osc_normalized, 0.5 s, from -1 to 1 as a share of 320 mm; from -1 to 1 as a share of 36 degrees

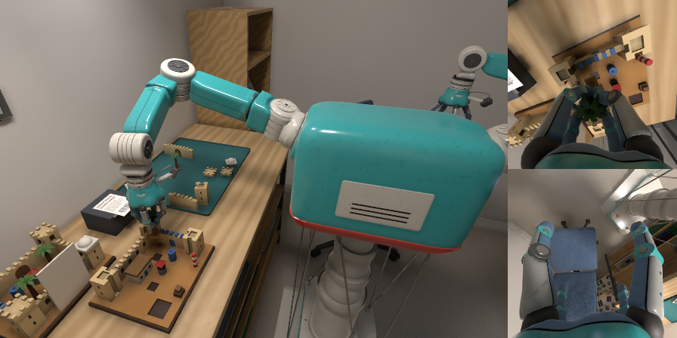R 344 -240 261, 0 0 -100, 0 100 0, 126, tips 0 -73 123, 72 0 123, 0 72 123, -72 0 123. L -233 541 135, 1 -1 -100, 36 -93 1, 3, tips 0 6 124, 8 0 124, 0 -11 124, -8 0 123. Base. Camera -661 158 632, 81 22 -54, 27 -96 1

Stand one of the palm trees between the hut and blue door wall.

[0.000, 0.000, 0.000, 0.000, 0.000, 0.000, -1.00, 0.000, 0.000, 0.000, 0.000, 0.000, 0.000, 0.000, 0.000, 0.000, 0.000, 0.000, 0.000, -0.053, -0.008, -0.161, -0.006, 0.003, 0.051, 1.00, 0.000, 0.000, 0.000, 0.000, 0.000, 0.000, 0.000, 0.000, 0.000, 0.000, 0.000, 0.000, 0.000, 0.000, 0.000]
